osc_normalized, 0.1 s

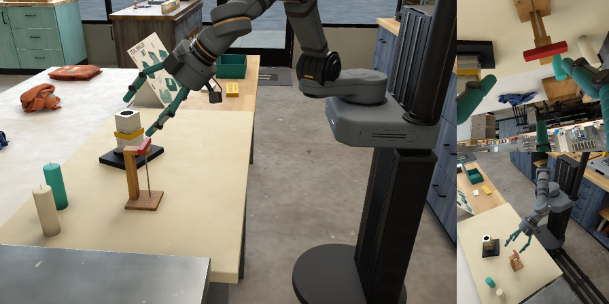R 640 353 224, 68 -3 -74, -32 89 -33, 103. Base. Camera 374 1202 566, 8 -89 -45, -100 -8 0

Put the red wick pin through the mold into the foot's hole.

[0.004, 0.048, -0.012, 0.000, -0.009, 0.015, -0.61, 0.000, 0.000, 0.000]
